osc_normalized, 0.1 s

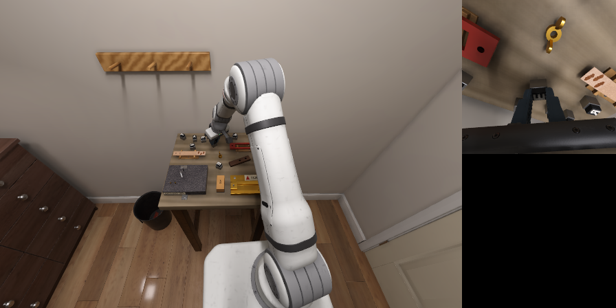R 665 185 36, 27 21 -94, -60 80 0, 20. Camera 2 145 678, 66 -5 -75, -7 -100 0

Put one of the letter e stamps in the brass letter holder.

[-0.006, -0.002, 0.064, -0.007, 0.002, -0.014, 1.00]
